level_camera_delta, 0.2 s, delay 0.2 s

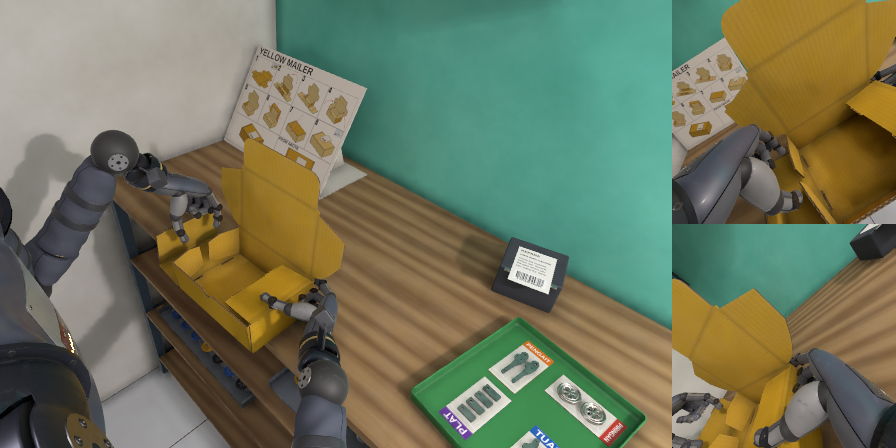R -48 614 592, -71 12 70, 71 12 70, 68, tips 22 -8 123, 15 105 123, 6 43 74, -10 41 67, -22 39 59. L -237 583 716, 13 98 -12, -71 1 -70, 37, tips 15 -11 125, 15 -82 125, 6 -44 74, -10 -40 66, -21 -39 60. Base. Camera 1501, 4 61 79, 100 -6 0

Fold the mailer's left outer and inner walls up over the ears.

R498507501501500498499t485502499i500500500m500500501r500500500l500500500 L499502502497494503501t500500500i500500500m500500500l500500500 B500500500
